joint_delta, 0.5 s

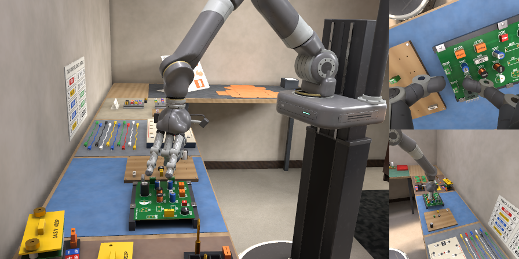R joints 10 40 16 102 -25 44 -47, 621 26 92, 3 3 -100, 67 74 4, 27, tips 0 -26 158, 30 125 157, 0 24 160, -30 121 160. Torso joints 802. Base. Camera 1043 994 518, -43 -85 -29, -90 44 3

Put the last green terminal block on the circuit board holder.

R622461484584538441465499t500500500i500500500m500500499r500503497 B500500500
